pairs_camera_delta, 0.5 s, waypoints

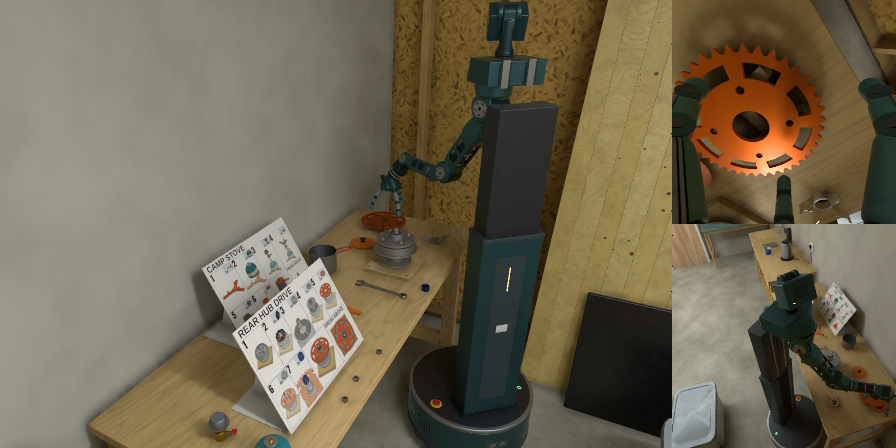R 258 -80 2328, 2 91 42, 99 5 -16, 148, tips 0 -87 152, 75 43 152, -75 43 152. Base. Camera 996, -2 -91 -42

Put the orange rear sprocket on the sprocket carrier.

position x=-1 y=+32 z=+16 rotation rx=-0.1 ry=+0.7 rz=-0.2 thumb thumb_x=+0 thumb_y=+1 thumb_z=+0 index index_x=+0 index_y=+0 index_z=+0 middle middle_x=+0 middle_y=+0 middle_z=+0 | base forward=+0 left=+0 turn_left=+0.0
